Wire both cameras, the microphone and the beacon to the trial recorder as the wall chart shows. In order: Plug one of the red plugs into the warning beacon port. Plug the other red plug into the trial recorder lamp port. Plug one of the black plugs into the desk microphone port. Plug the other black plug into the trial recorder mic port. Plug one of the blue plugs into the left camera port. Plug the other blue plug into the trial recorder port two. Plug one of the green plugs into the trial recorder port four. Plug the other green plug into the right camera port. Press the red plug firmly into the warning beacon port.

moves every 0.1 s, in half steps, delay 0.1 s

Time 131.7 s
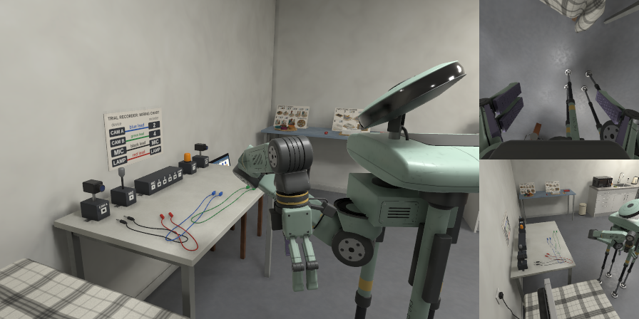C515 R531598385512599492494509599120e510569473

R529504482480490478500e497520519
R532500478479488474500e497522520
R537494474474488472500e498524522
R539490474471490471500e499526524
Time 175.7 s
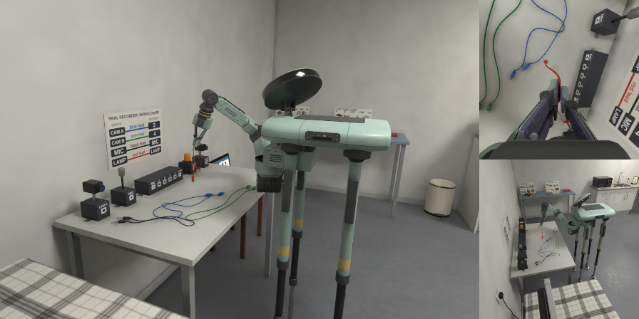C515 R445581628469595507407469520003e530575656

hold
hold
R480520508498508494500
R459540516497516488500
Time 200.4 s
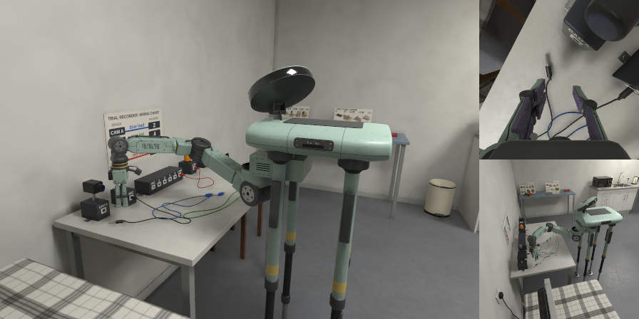C515 R376631549500600501473499596050e453582594

R497514486
R499504498
R500500500
hold
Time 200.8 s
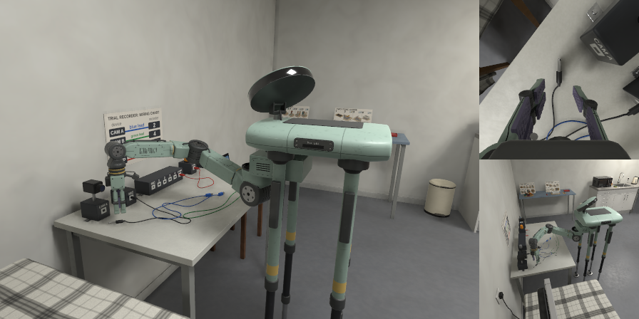C515 R375634544500600500465500594050e451585593

R500510500500500500478
R500528500
R501544502
R503548501
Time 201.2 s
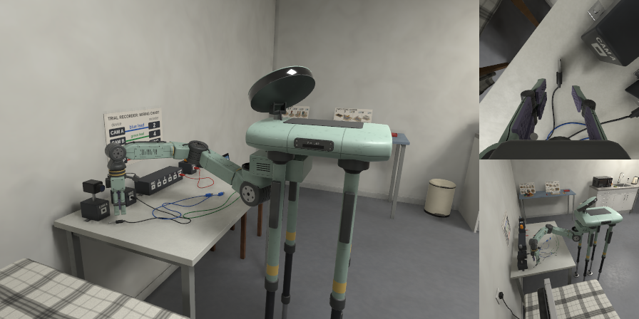C515 R375637544500600500465500594042e451586593

R502542499
R500534500e496510501
R500524500
hold
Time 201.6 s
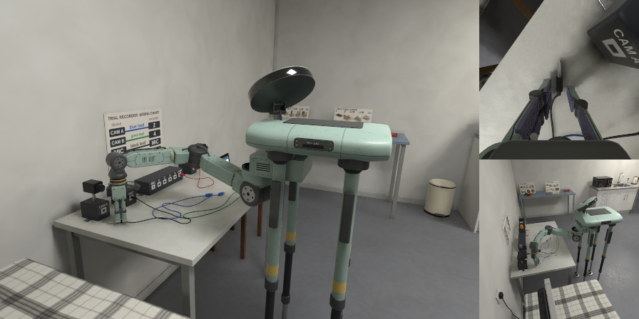C515 R375647544500600500465500594028e450590595

hold
R500500500500500500485
hold
hold
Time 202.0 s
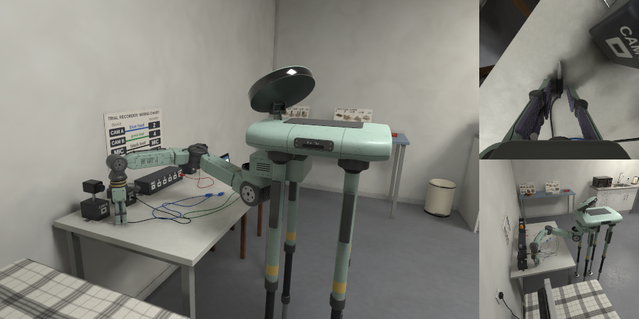C515 R375648544500600500465500594028e450591595

hold
hold
hold
hold
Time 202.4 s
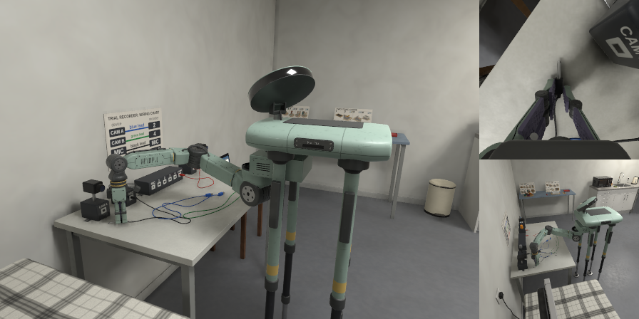C515 R375648544500600500465500594014e450591595

R500502500
R500506500
hold
hold
R500504500499500498493
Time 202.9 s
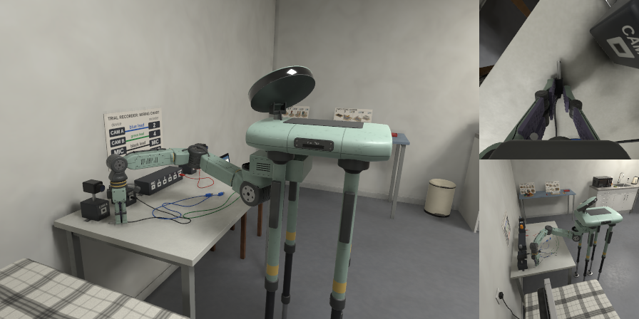C515 R375648544500600500465500594014e450591595

R500504500499500498493
R500504500500500500493
hold
hold
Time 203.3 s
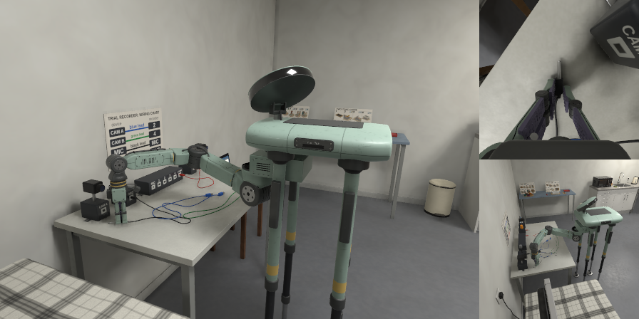C515 R375648544500600499465500594013e450591595

hold
hold
hold
R503474507502502499500
R507446519502506499500
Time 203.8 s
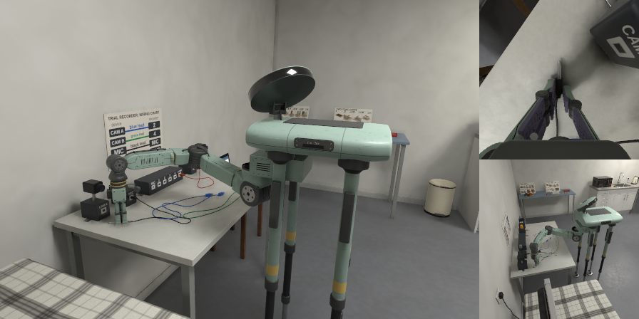C515 R375648544500600500465500594013e450591595

R523444553500516500500e538468530
R540464590500524500500e561474555
R550480609497530499500e574484567
R551490611499532498500e576488562
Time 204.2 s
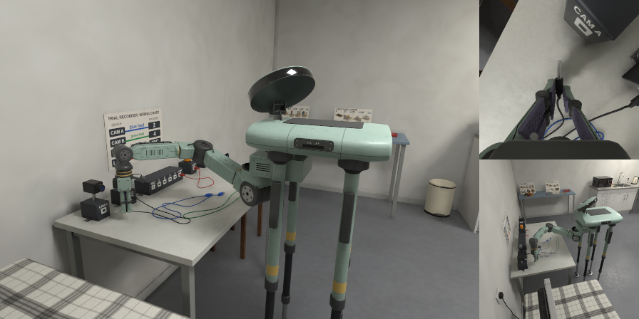C515 R380638556499600500475499597013e458586601

R552494615501534497500e579490557
R551494613499532498500e576496551
R552494615500532500500e579498546
R552494615502534499500e576498539
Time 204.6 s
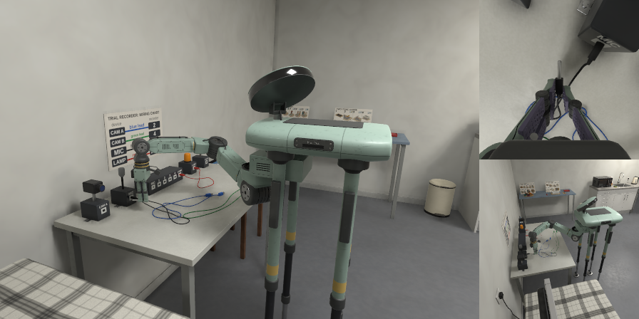C515 R391636580500600500500500600013e475584614

R551494613502534499500e573496531
R551496613500532500500e569496526
R546498609499530498500e560502521
R538504606501530497500e549502515
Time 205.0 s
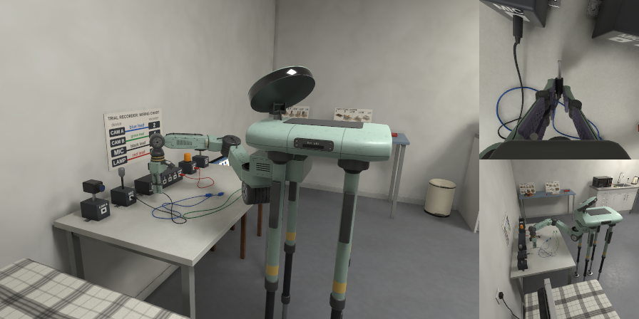C515 R403635605499600500524501597013e492583622

R514520578502520499500
R488530546502510499500
R483524517
R493510505
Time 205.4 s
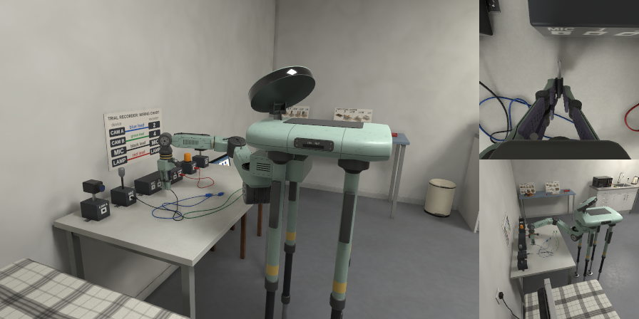C515 R406639622500600499539500592013e496586624

R500500500501500502500
hold
R496500500
R479498506
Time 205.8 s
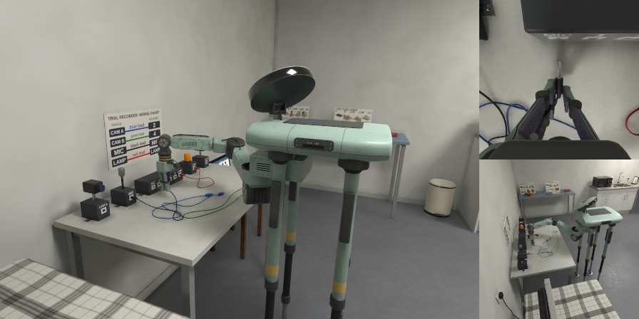C515 R406640623500600500540500592013e496587624

R464498512501500502500
R465500514
R474502510
R480500508
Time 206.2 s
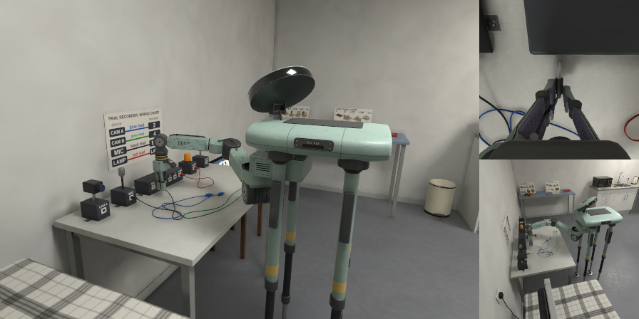C515 R400640625500600500540500592013e490588623

R482500509e482498492
R480500510e479496491
R476500510
R474500510
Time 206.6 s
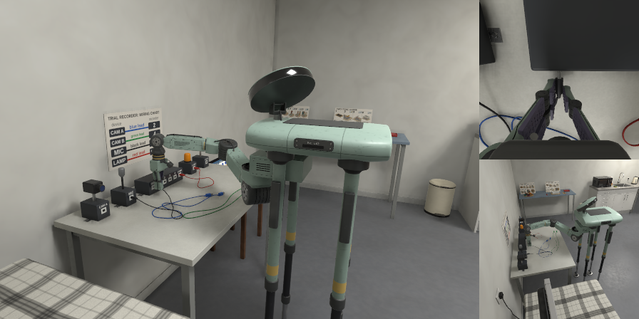C515 R396640626500600500539500592013e485588621

R478500511501500504500
R477500511
R478500511
R485500506
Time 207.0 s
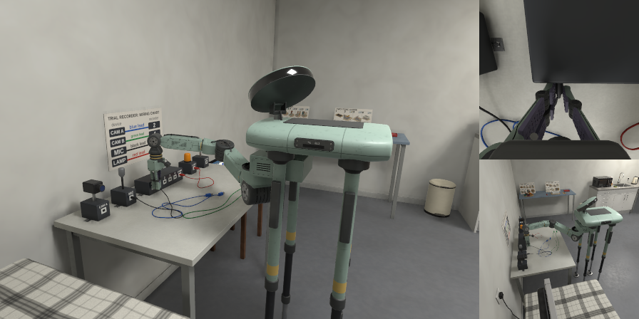C515 R392640628500600500539501592013e481589619

R487500505
hold
hold
R493500503
R496500501
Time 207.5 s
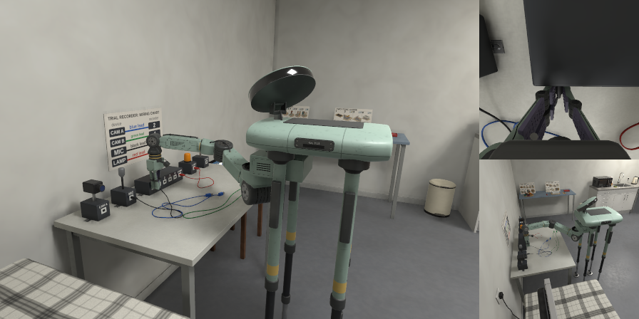C515 R391640628500600500539500592013e480589619

R500500500
R502500499501500502500
R502498499
hold
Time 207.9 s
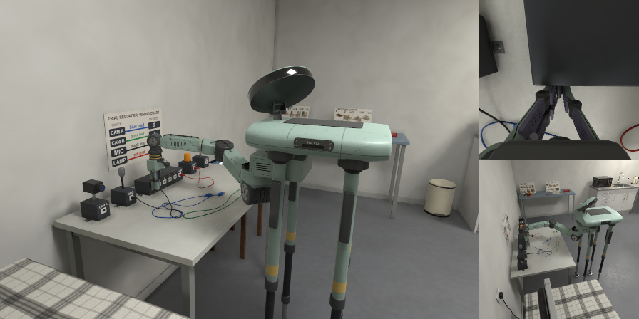C515 R391640628499600500539500592013e481589620

hold
R502498499500500500519
hold
hold
hold
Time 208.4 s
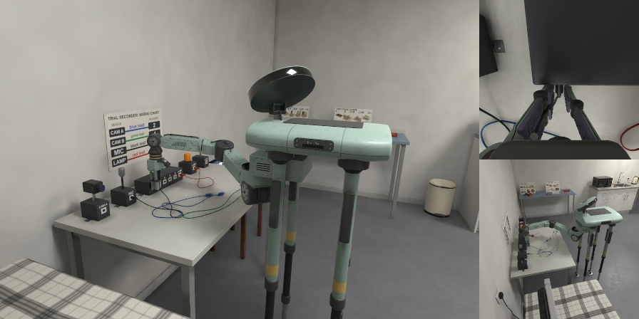C515 R392640628499600500539500592021e482589620

hold
hold
R507486497500502500500
R521458494500504500500e520474501
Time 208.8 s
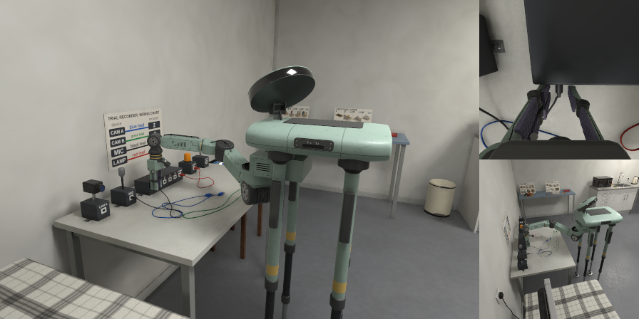C515 R392640628499600500539500592032e482589620

R549442493500518500503e546460507
R584446495500542500500e584456516
R596466498497554499505e595464518
R580488500497548499500e578478512
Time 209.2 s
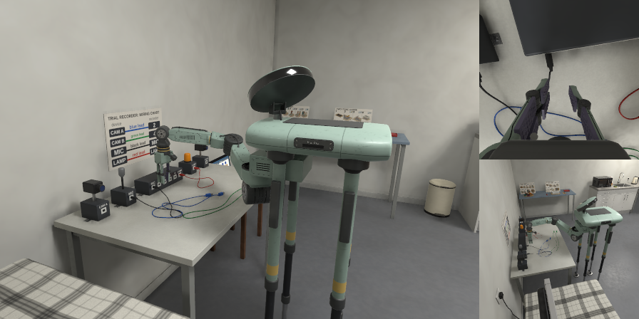C515 R405629627499600501558500582036e493582622

R565500502497544499500e566486508
R559504502497542499500e557496507
R560504504499540498503e557502507
R562504503499540498500
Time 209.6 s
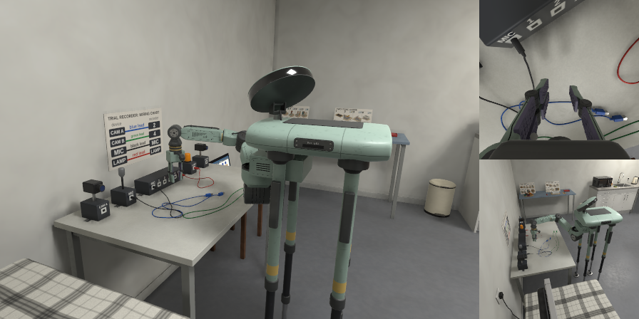C515 R420628627499600500581501558038e508578624

R561502502497540499500e556506506
R562502503497542499500e557516507
R560504504499540498503e555514504
R559504502499540498500e557500497
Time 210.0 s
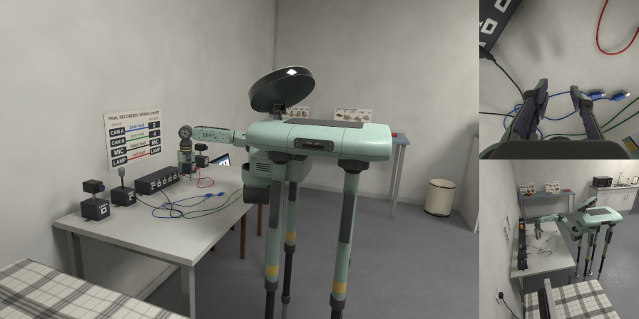C515 R433629628499600500595501531041e522580625

R559502502499540498500e559492492
R562502503497540499500e559490487
R560504504497540499503
R557502503500540500500
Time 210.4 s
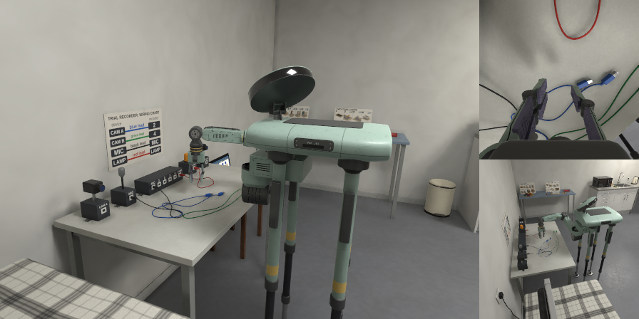C515 R446630628499600500600501501044e535579623

R559502502500540500500e555518493
R561502502499540498500e553524494
R573504505497548499503e567508480
R595504505499562498500e589490458
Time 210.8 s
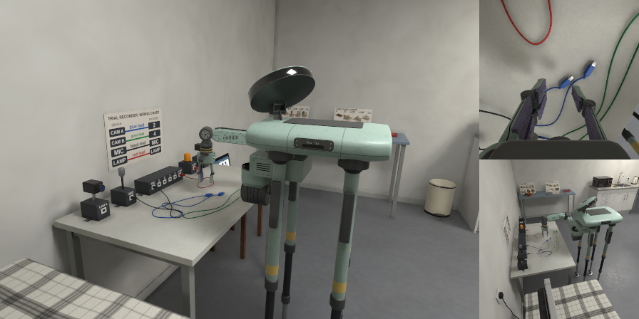C515 R459630629499600500595501470047e547581621

R594512503500562500500e587490453
R568524503500546500500
R535526501497524499500
R513514501
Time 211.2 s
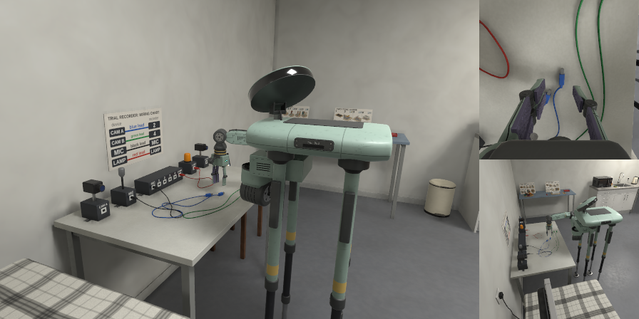C515 R477634630499600500576501435049e565580612

R503502501499502498500
hold
hold
R496508500495500493470
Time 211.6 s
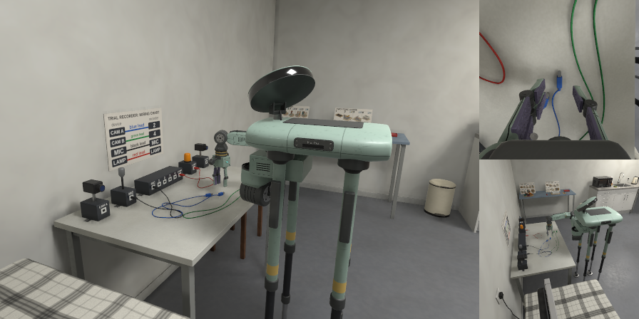C515 R477635630500600500575500434049e566581612

R491516499488498486500
R485522500480498478500
R485522500479500474500
R485524500479500474500
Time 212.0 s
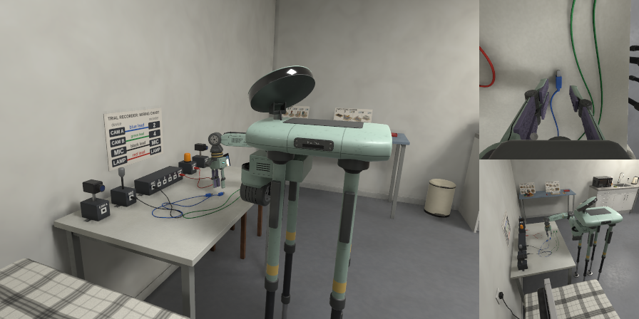C515 R475638630512599489574483435033e558581616

R487524499479500474500
R488524498483500479500
R491524499488498486500
R496524500
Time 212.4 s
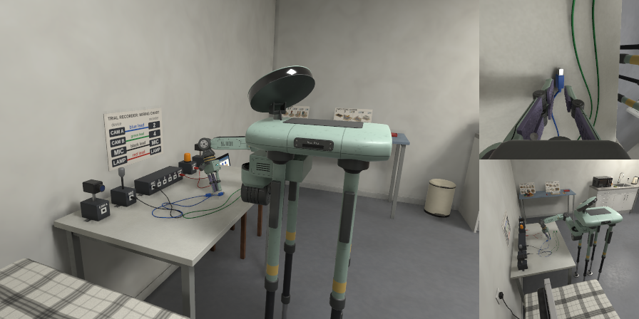C515 R472643630529592475570462439019e543583623

R500522500499500498500e493504503
R503516497
R505510491
R509504490
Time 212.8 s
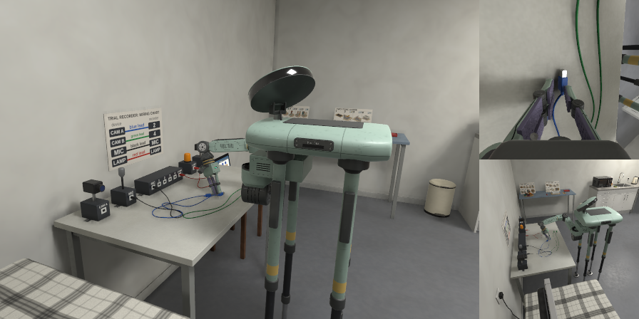C515 R472646630531591474569459440019e541584624

R509506490
R507508491
R506508493501500502494
R504508494505500507500
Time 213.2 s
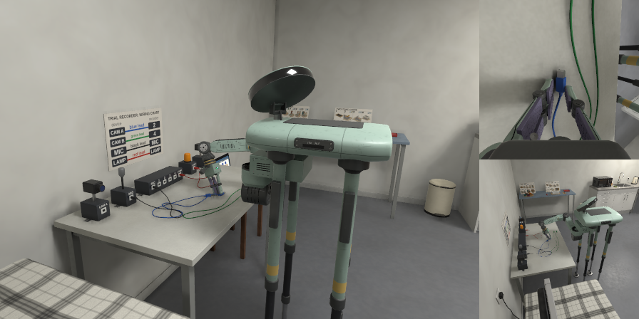C515 R474647628532591474569459440020e543584623

R504506494510500513500
R505506496514500518500
R505502496516500519500
R507504495520502522500
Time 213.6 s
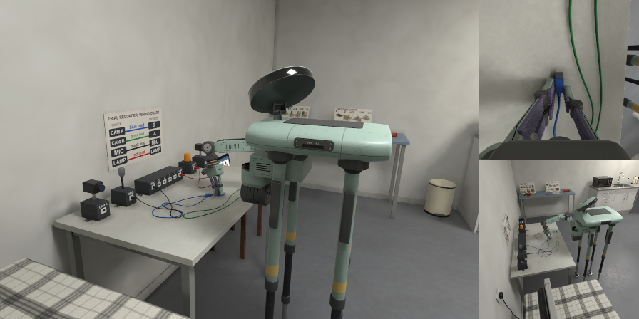C515 R476647626523596481572470438016e549584621

R508504493520502524500
R510504492521500526500e570504466
R509504494520500524500e564506466
R507502495512500514500e541504477
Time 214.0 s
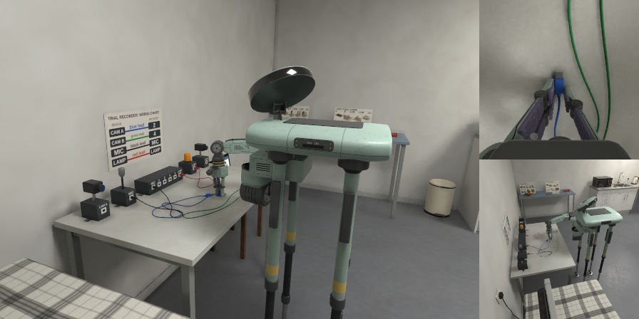C515 R477648625505600496575494435016e562584615

hold
R500502500
R500502500500500500492
R500502500500500500492
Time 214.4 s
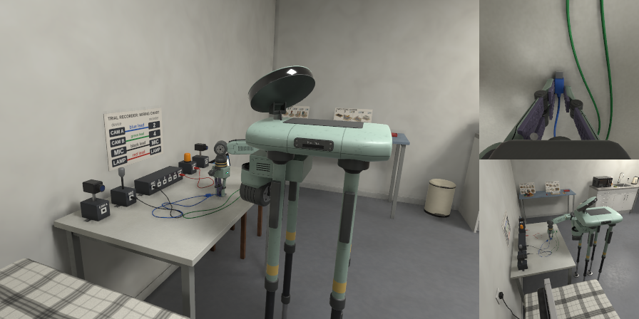C515 R478648625501600500576500434016e567584613

R500502500500500500492
hold
hold
hold
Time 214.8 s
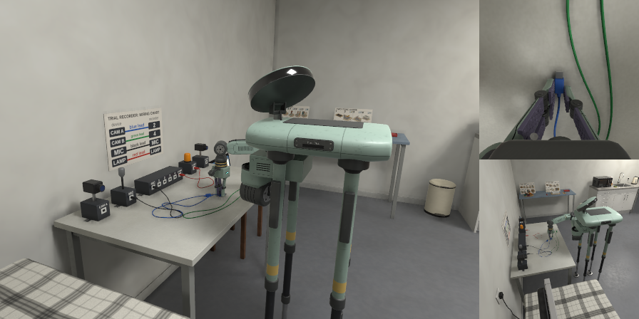C515 R478648625501600500576500434015e567584613

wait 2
R497474497501498502500
R485448489500492500500
R456448466502478499500
R427468445503462497500e425502543
